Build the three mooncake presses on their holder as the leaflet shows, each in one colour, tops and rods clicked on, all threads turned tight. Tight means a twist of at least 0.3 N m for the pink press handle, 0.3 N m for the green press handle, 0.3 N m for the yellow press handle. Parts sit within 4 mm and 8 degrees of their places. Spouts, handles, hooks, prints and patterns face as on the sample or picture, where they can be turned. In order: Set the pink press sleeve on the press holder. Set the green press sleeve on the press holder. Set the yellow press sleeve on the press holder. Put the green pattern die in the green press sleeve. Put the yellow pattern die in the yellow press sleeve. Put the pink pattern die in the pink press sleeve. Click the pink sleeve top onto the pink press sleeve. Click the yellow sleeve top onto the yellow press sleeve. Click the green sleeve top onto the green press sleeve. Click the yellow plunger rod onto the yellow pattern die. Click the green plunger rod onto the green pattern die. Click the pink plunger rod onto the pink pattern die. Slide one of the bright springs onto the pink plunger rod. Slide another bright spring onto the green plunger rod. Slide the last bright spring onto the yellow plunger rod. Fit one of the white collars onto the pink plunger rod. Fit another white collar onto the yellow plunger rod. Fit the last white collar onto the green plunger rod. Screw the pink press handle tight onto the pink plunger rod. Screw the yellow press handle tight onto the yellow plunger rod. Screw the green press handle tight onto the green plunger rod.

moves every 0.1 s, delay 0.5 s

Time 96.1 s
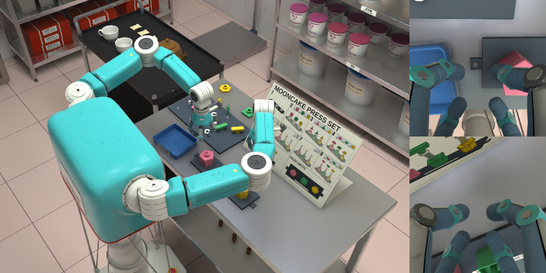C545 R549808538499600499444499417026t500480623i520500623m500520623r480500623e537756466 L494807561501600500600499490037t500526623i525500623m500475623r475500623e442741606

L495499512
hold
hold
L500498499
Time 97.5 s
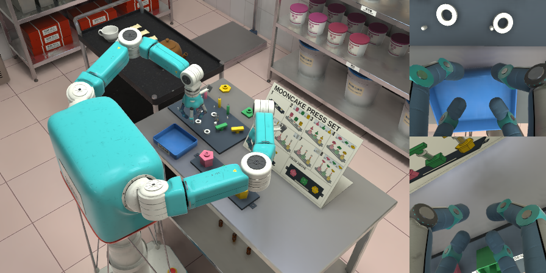C545 R549808537499600499443499418026t500480623i520500623m500520623r480500623e537756465 L486808585500600500599500489038t500526623i526500623m500474623r474500623e425741621

L500499499 B498489427
R500499499 B498487429
B499484431
R500499500 B500481436
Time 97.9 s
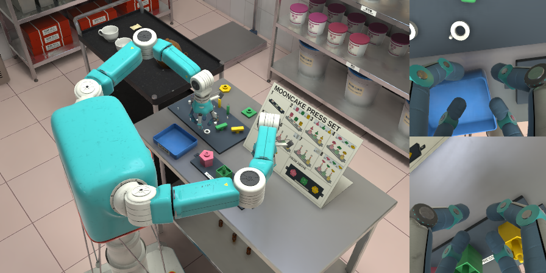C545 R552808517499600500431499427026t500480623i520500623m500520623r480500623e531756448 L498808574500600500597500475038t500526623i526500623m500474623r474500623e442741619

B501479445
B502477459
R500498501 L499499501 B502475473
R500499501 B502473491
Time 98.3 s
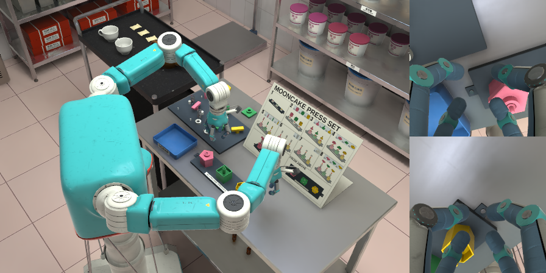C545 R553808490499600500418500443026t500480623i520500623m500520623r480500623e517756427 L511808557500600500589500455038t500526623i526500623m500474623r474500623e466741612

hold
R498497501
L499498500
hold
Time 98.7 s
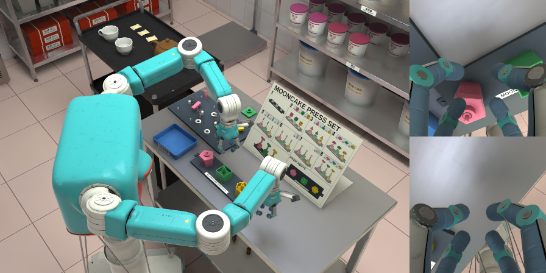C545 R550808467499600501409500458026t500480623i520500623m500520623r480500623e503756411 L521808541500600500580500440038t500526623i526500623m500474623r474500623e486741603

hold
hold
R499498492 L499499511t500499500i499500500r501500500 B500500500
R499499485 L499499524t500496499i493500498m500507498r507500498
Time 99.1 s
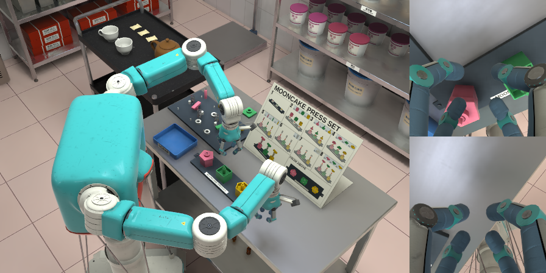C545 R550808465499600501408500460026t500480623i520500623m500520623r480500623e502756410 L521808539500600500579500439038t500526623i526500623m500474623r474500623e488741602

R499499478 L499499536t500497500i497500500m500503500r503500500
R499499477 L500499545t500495498i492500497m500508497r508500497
R499499478 L501500549t500500501i501500501m500499501r499500501
R499499483 L500499549t500496499i494500498m500506498r507500498
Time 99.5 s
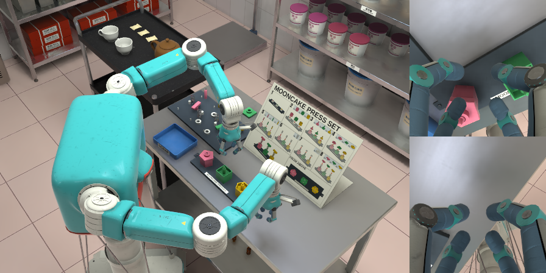C545 R550808465499600500408499460026t500480623i520500623m500520623r480500623e502756410 L522808539500600500579500439038t500526623i526500623m500474623r474500623e488741602

R499498491 L499499549t500503501i503500501m500497501r497500501
R499498498 L500500550t500501501i502500501m500498501r497500501
L501500551m500496502e475498521
L500500550500500500500i502500501e476497518
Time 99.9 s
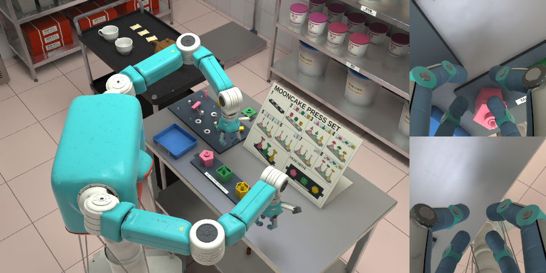C545 R550808457499600501408500460026t500480623i520500623m500520623r480500623e500756404 L522808554500600500579500439031t500523622i522500622m500478622r478500622e481741613

L500499549
L500500550
L500500550
L500499550
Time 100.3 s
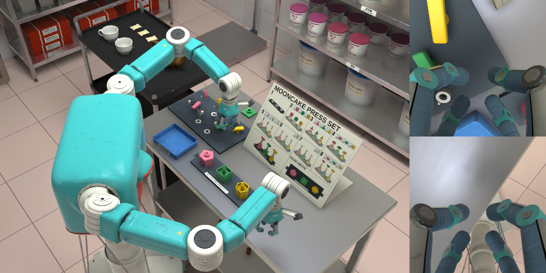C545 R550808452499600501408500460026t500480623i520500623m500520623r480500623e499756400 L522809576500600500579500439030t500523623i521500622m500479622r479500622e470742625

L500499550
L501499550
L501500550500500499500
L501500549
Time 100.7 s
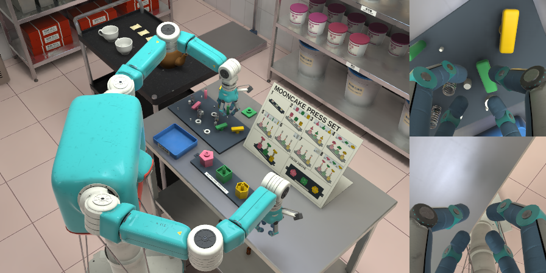C545 R550808452499600500408499460026t500480623i520500623m500520623r480500623e499755400 L522809599500600500579500439033t500523623i523500623m500477623r477500623e459741633

L500499549
L500499550500500500500e501503500
L500500550e505502498
L501502549e509508497
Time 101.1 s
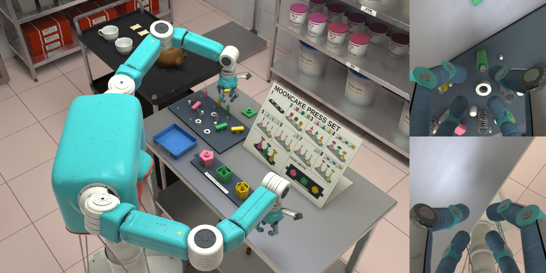C545 R550808452499600500408499460026t500480623i520500623m500520623r480500623e499755400 L522810621500600500579500439033t500523623i523500623m500477623r477500623e452742636

L500512543e513515497
L499522535e513518496
L500524520e510514496
L500520508e507512498
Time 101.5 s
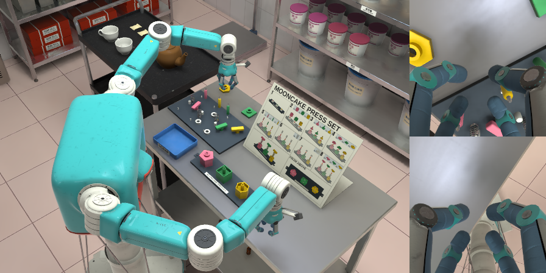C545 R550808452499600500408500460026t500480623i520500623m500520623r480500623e499756400 L522810643500600500579500439033t500523623i523500623m500477623r477500623e451744637

L499511502
hold
hold
hold
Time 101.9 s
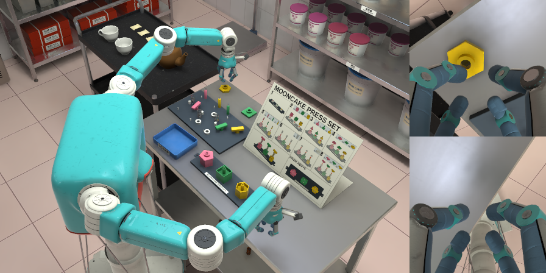C545 R550808452499600500408500460026t500480623i520500623m500520623r480500623e499756400 L522816662500600500579500439033t500523623i523500623m500477623r477500623e456749636

hold
L496507500
L494516500500500499500
L495518500
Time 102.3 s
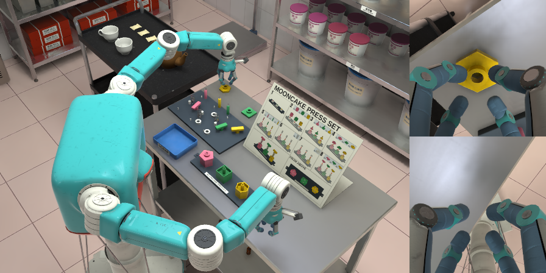C545 R550808452499600500408499460026t500480623i520500623m500520623r480500623e499755400 L522822664500600500579500439033t500523623i523500623m500477623r477500623e458753635

L497514500
L499507500
hold
hold
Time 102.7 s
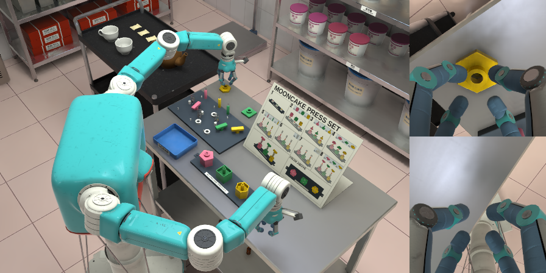C545 R550808452499600500408499460026t500480623i520500623m500520623r480500623e499755400 L522822664500600500579500439033t500523623i523500623m500477623r477500623e457753636

L500500500t500495500i496500500m500504500r504500500
L500501499t500494500m500505500
L499501499t500494500i495500500m500505500r505500500
Lt500499500i496500500m500505500r505500500
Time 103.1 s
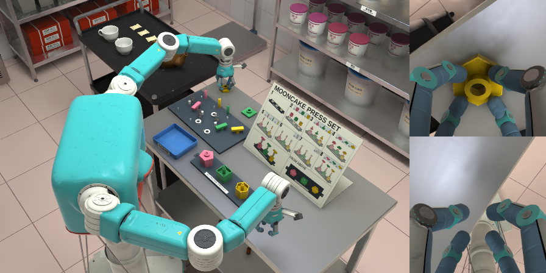C545 R550808452499600500408499460026t500480623i520500623m500520623r480500623e499755400 L521830664501600500579500439032t500523623i523500623m500477623r477500623e457756636

L499501500t500493496i492500496m500508496r508500496
Lt500487493i484500491m500515492r515500492
Lt500484491i480500488m500518489r518500489
L499498500i480500489m500518490r518500489
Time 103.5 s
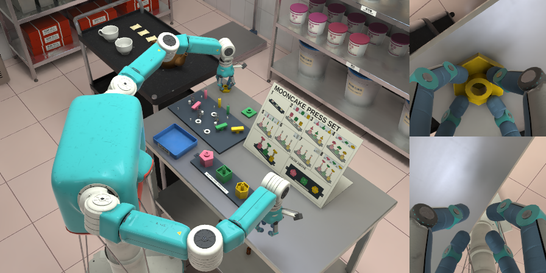C545 R550808452499600501408500460026t500480623i520500623m500520623r480500623e499755400 L521830664501600500579500439028t500520624i521500623m500479623r479500623e457756636

L499488500t500485492i480500488m500519489r519500489
L499475500i479500488
L499463498
L498457495
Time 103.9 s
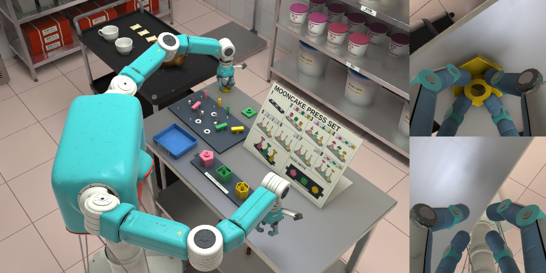C545 R550808452499600500408499460026t500480623i520500623m500520623r480500623e499755400 L521830664501600500579500439021t500517623i517500622m500483622r483500622e457756636

L500464479
L501476463
L502487454500499501500
L502494451
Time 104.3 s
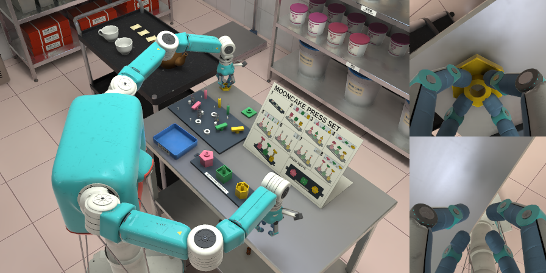C545 R550808452499600500408499460026t500480623i520500623m500520623r480500623e499755400 L521825664501600500579500439020t500517622i517500622m500484621r484500621e456753636

L502498449
L502498449e503494497
L502498449e508494495
L503498449
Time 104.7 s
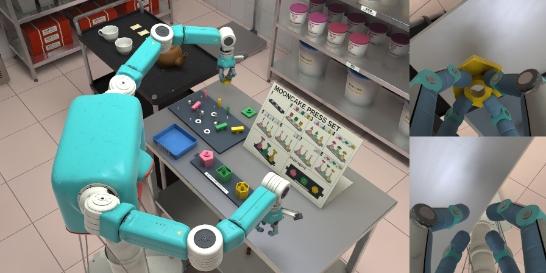C545 R550808452499600500408499460026t500480623i520500623m500520623r480500623e499755400 L522811655501600500579499439019t500516622i517500622m500484621r484500621e451746637

L503498449
L502498449500499500500
L502498449
L503497449
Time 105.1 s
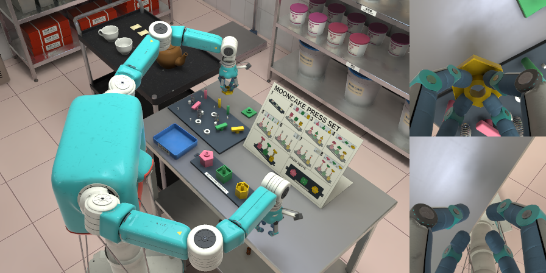C545 R550808452499600500408499460026t500480623i520500623m500520623r480500623e499756400 L523810633500600501580500439019t500516622i516500622m500484621r484500621e451743637

L502498449i480501488m500518490r518501490
L502498449i480501488r518501490e524498482
L503498450i480501488r518501490e524496480
L502498450i480501488r518501490
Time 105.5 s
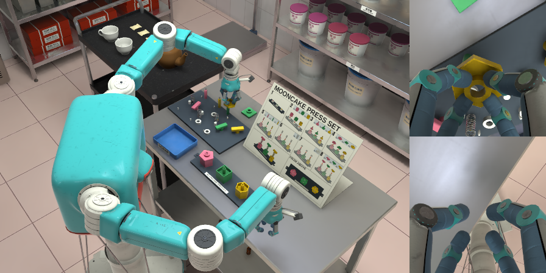C545 R550808452499600500408499460026t500480623i520500623m500520623r480500623e499756400 L525809611501600501580500440019t500516622i516500622m500484621r484500621e457742634

L502498449499499500500i480502488r518502490
L503497449i480502488r518502490
L503498449i480502488r518502490
L503498450i480502488r518502490
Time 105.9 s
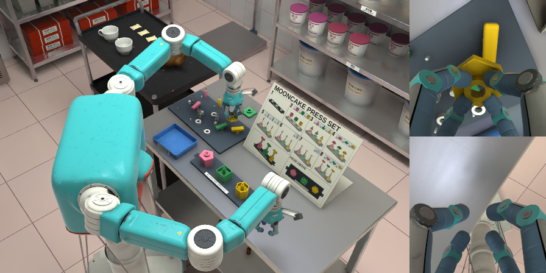C545 R550808452499600500408499460026t500480623i520500623m500520623r480500623e499756400 L527809588501600500580500440019t500516622i516500621m500484621r484500621e467742627

L502497450i480502488r518502490
L502497449500500500500i480502488m500518491r518502490
L503498449i480502488r518502490
L503498449i480502488r518502490
